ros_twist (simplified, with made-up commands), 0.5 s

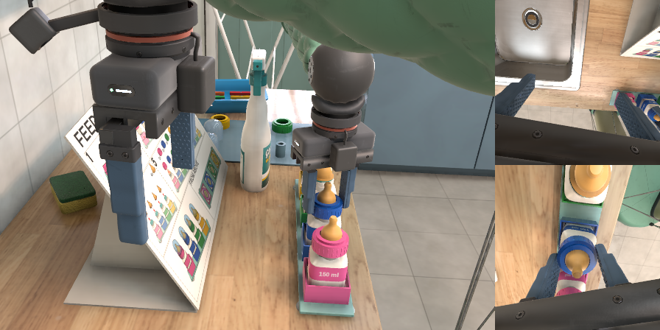R 496 205 1014, -1 0 -100, -88 -48 0, 49. L 633 527 1207, 0 0 -100, 0 -100 0, 110. Base. Camera 492 874 1430, 17 -86 -48, -98 -20 2

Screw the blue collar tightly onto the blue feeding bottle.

right_twist: {linear: {x: 0.001, y: 0.000, z: 0.000}, angular: {x: -0.01, y: -0.01, z: -1.88}}
right_gripper: {position: 0.040}
left_twist: {linear: {x: 0.001, y: 0.000, z: 0.000}, angular: {x: 0.00, y: 0.00, z: 0.00}}
left_gripper: {position: 0.110}
cmd_vel: {linear: {x: 0.000, y: 0.000}, angular: {z: 0.000}}
